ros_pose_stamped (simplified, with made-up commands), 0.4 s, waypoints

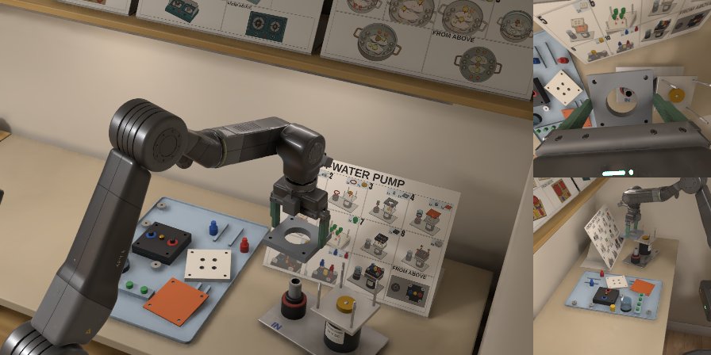R 556 -347 221, 5 -2 -100, -36 -93 0, 109. Base. Camera -711 -540 1219, 81 17 -56, 23 -97 4
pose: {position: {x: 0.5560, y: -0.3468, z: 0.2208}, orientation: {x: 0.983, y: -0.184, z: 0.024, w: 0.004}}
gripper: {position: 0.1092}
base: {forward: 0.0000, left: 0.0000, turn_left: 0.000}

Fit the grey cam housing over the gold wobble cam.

pose: {position: {x: 0.4684, y: -0.4754, z: 0.2225}, orientation: {x: 0.974, y: -0.225, z: 0.023, w: 0.006}}
gripper: {position: 0.0940}
